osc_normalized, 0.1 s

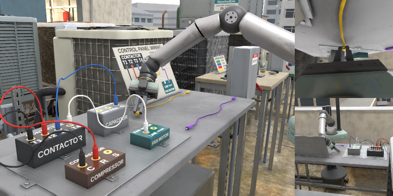R 676 -126 29, 21 69 -69, -97 23 -7, 12. Base. Camera 641 851 328, 0 -97 -25, -100 0 1

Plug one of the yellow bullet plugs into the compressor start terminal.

[-0.036, 0.081, 0.126, -0.089, -0.134, 0.082, 0.99, 0.000, 0.000, 0.000]
